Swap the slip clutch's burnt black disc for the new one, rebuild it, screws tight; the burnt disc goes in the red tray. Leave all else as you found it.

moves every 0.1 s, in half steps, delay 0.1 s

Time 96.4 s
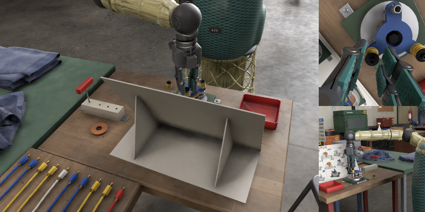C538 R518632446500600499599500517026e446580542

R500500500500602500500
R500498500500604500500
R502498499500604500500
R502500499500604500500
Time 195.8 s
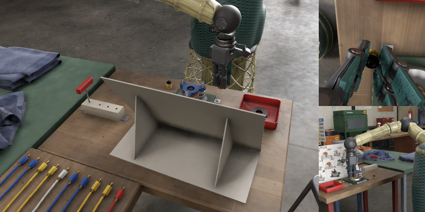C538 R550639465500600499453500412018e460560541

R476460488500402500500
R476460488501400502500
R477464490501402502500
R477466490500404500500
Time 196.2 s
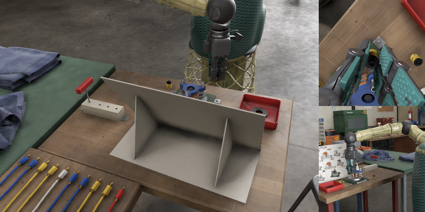C538 R544631463500600499526499403018e455566542

R477472490500404500500
R476480488500402500500
R478486487500402500500
R477494490501402502500
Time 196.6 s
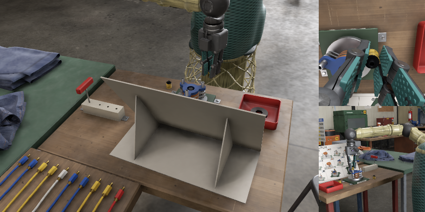C538 R539626460501600500584499446018e451572542

R477498490501402502500
R477502490500404500500
R481502491500420500500
R486508493498444501500
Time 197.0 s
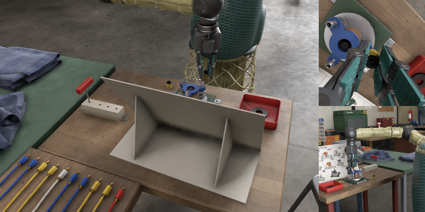C538 R533626458500600500599500513018e448578541

R495506497498466501500
R500504500500484500500
R500500500
hold
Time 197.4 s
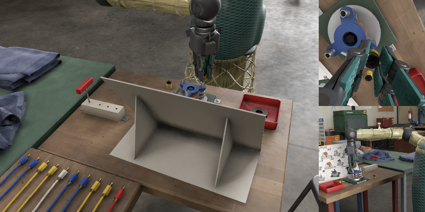C538 R533627457500600499596500528018e447579541

R500500500
R500504500
R500510500
R500514500
R500518500
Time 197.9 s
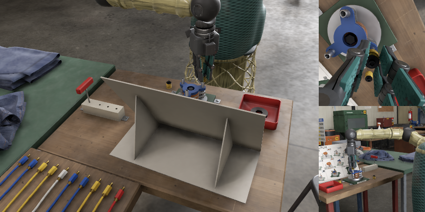C538 R532629457500600499596500528018e447580541

R500518500
R500514500
R500512500
R500512500
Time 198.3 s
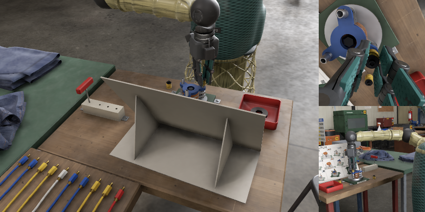C538 R532633457500600499596500528018e446582541

R500508500
R500504500
R500502500500500500510
R500500500500500500508
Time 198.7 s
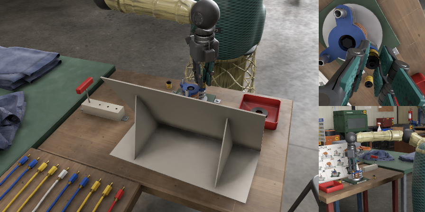C538 R532634457500600499596500528021e446583540

hold
hold
hold
hold
R501492502
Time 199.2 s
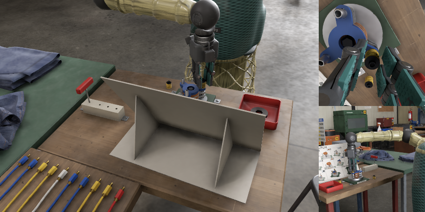C538 R532634457500600499596500528026e446583540

R501486502
R500488500
hold
hold
